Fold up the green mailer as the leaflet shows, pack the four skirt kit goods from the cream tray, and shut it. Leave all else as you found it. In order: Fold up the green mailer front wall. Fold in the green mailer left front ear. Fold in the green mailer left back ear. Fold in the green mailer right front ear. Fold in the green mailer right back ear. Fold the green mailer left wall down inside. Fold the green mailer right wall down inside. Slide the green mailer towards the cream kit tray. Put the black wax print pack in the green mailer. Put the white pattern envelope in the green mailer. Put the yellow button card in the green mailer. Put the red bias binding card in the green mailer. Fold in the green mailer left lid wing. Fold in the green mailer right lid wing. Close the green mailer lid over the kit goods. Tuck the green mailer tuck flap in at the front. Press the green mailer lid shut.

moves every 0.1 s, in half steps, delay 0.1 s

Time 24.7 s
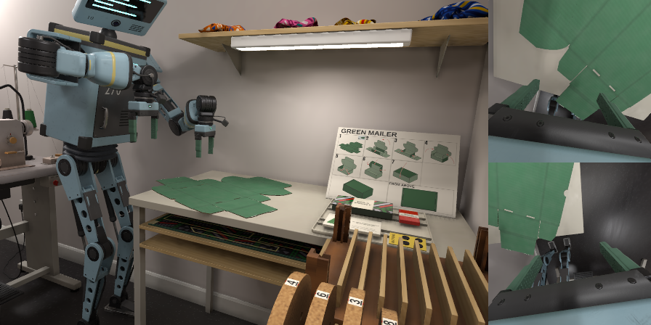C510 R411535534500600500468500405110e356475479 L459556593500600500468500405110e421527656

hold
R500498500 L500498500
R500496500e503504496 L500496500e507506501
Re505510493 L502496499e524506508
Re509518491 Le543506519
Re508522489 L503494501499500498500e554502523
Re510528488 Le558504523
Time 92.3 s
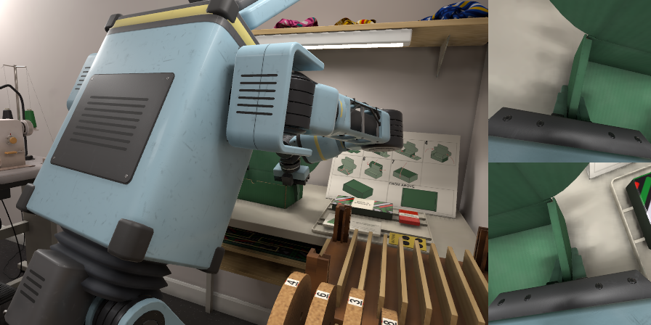C510 R544580524521591535585500448017e581512447 L496580556521591534585500447018e408529549

hold
R500492500498500501508 L498494501500500500508
R503450492495500503500 L491452500496500502500
R503404483494502505500e516444488 L483406497493500504500
R494386470494502505500e517434485 L476386483494500505500
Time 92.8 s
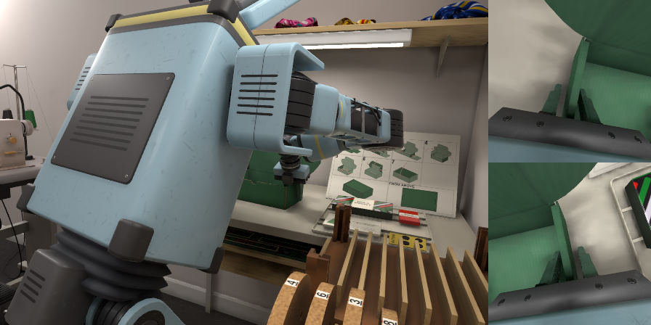C510 R544576523521592533585500448033e582510447 L495577555521592533585500447032e408528550

R483396461493500504500e514442484 L471398472494500505500
R487438473 L479438479
hold
R500500500 L500500500
hold
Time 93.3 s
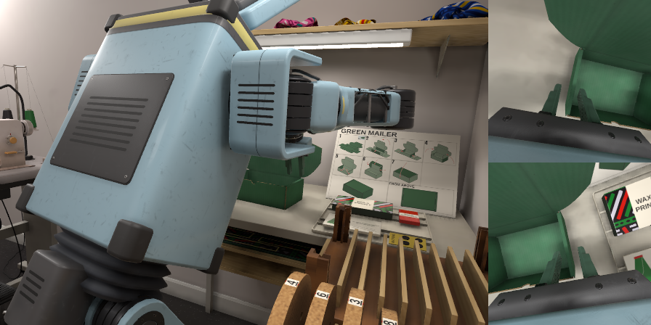C510 R542556517518594529585500447033e585499444 L490556551518594529585500447032e406519552

R500500500
hold
R499500498 L500498500
R498500496 L499498498
L499498498
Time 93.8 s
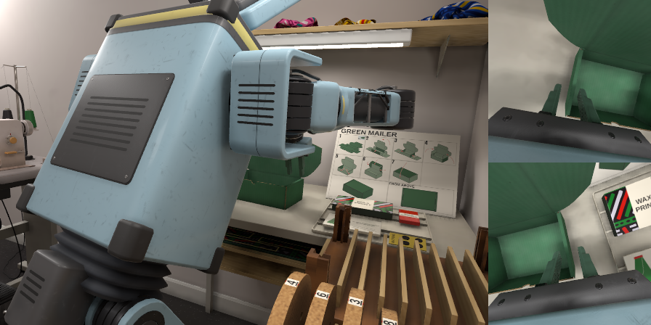C510 R542556516518594529585500447033e585499444 L490556551518594529585500447032e407519552

hold
hold
R546504484501498502509 L540500478e547500499
R592508466503496501516 L583500455501500497500e591504495
R616510454504496498500 L605500442e610506488
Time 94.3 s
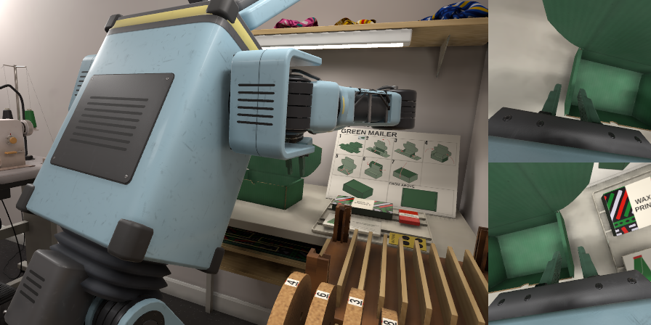C510 R548556514518594530586500448042e589499435 L495556548519594529585499447032e416519552

R613510453504496498507 L603502442500502496500e607506481
R608508458504496498500 L598502445e601504475
R607508459504496498506 L596502446500502496500e599502469
R610508457504496498500 L600500444500500496500e598498463
R612510456504496498507 L601502443500500496500
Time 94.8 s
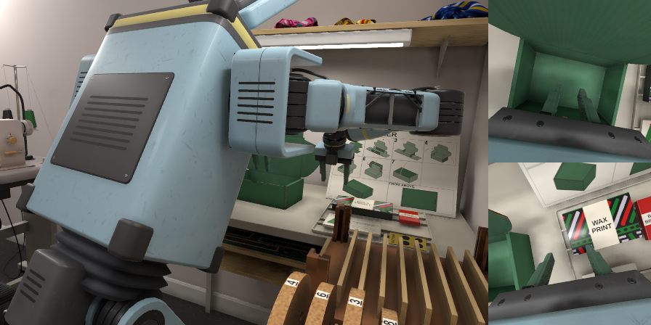C510 R578559503518592534588500452061e597500411 L523557533522593529584497446032e444520545

R610508457 L600500446499502494500
R608508458504498498507 L600502449501500493500
R608508458504496498500e499498445 L603508456502498490500
R610508457504496498507e498498454 L608514465503494487503
R608508458504496498500e497502462 L601522475502492486500
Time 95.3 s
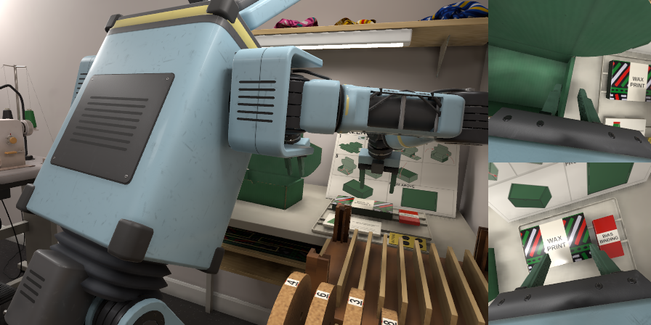C510 R609561492518591537589501455082e598501394 L551558520527592530585492447032e467519530

R600514459504496498503e497506470 L592534479502492486500
R578534468503498496500e498512487 L564556486
R553548481 L538564490502498495500
R527538491 L514548497
hold
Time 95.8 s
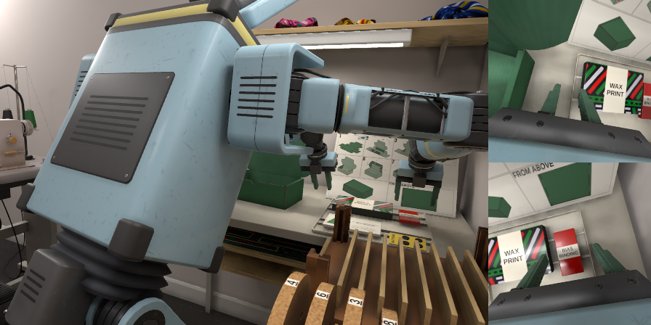C510 R630569484519590539590500457085e597504391 L569570516532589533587487452035e477523517

hold
hold
hold
hold
hold
R497518499500498500500 L501520497
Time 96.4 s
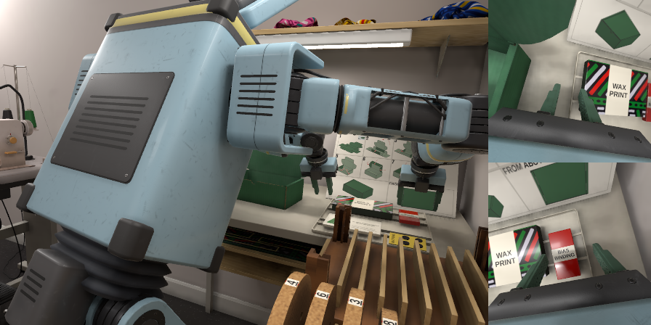C510 R630570484519590539590500456085e597504391 L569571516533589533586486452035e476523517

R496538500 L504538494498502501500
R495544503 L505544493
R495534503 L504534496
R491518504502500499500 L506520495
R487508506 L511506495
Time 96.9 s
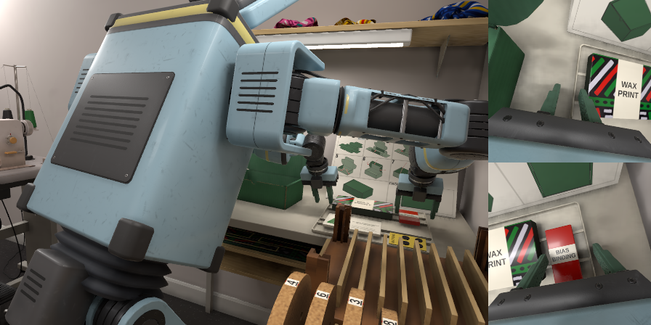C510 R629578485519590539590500457085e597507392 L570579515532589532586486451035e477527514

R486500507 L514500493
R487496506 L513496491
R485476505 L509476491e505484502
R479452502501500502500 L499450489e498476519
R458436487501502502500 L479432479500504496500e487476537
